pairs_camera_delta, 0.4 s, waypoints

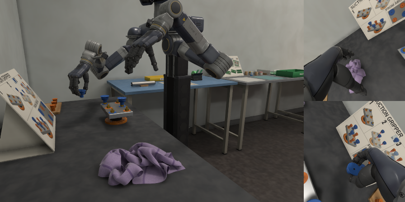R -337 -41 993, 0 97 25, -51 22 -83, 22, tips 15 29 123, 23 66 125, 6 65 124, -10 43 56, -22 42 51. L -35 -117 756, 1 97 25, 84 -14 52, 96, tips 15 12 123, 21 -106 124, 4 -106 125, -13 -107 122, -28 -104 102. Base. Camera 1213, 0 -97 -25

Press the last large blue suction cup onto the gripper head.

R: position x=+150 y=+12 z=-67 rotation rx=-0.6 ry=-2.5 rz=-0.8 grip=-15 thumb thumb_x=+2 thumb_y=+19 thumb_z=-6 index index_x=-1 index_y=-11 index_z=-3 middle middle_x=+0 middle_y=-8 middle_z=-3 ring ring_x=+0 ring_y=-1 ring_z=+0 little little_x=+1 little_y=-1 little_z=+0 | L: position x=+0 y=+0 z=+0 rotation rx=-0.1 ry=+0.0 rz=+0.0 | base forward=+0 left=+0 turn_left=+0.0
